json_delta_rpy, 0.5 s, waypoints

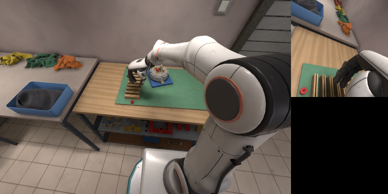R 552 263 928, 3 1 -100, 49 87 3, 32, tips 21 40 177, 34 93 178, 9 94 178, -14 57 94, -31 55 84. Base. Head 5 52. Camera 16 163 1466, 61 5 -79, 9 -100 0

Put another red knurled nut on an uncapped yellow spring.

{"arm": {"position": {"x": -47.0, "y": 32.9, "z": -35.2}, "rotation": {"roll": 0.5, "pitch": 0.8, "yaw": 29.9}, "thumb": {"thumb_x": 0.2, "thumb_y": 0.0, "thumb_z": 0.0}, "middle": {"middle_x": 0.0, "middle_y": 0.1, "middle_z": 0.0}, "ring": {"ring_x": -0.3, "ring_y": 0.2, "ring_z": -0.7}, "little": {"little_x": 0.5, "little_y": 0.2, "little_z": -0.3}}, "base": {"forward": -0.1, "left": 0.0, "turn_left": 0.0}, "head": {"pan": -0.1, "tilt": 0.0}}
